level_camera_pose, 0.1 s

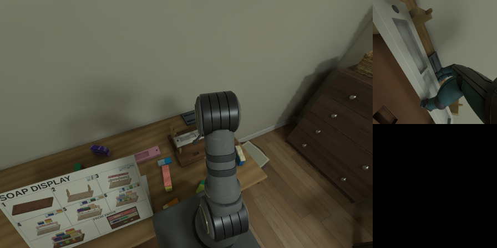R 95 666 540, 35 92 17, -42 -1 91, 51, tips 13 7 105, 20 71 105, 5 71 105. Base. Camera 735, 0 74 67, 100 0 0
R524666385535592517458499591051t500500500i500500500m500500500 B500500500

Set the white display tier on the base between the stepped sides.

R523667385536592518458499591036t500519498i500491499m501491499
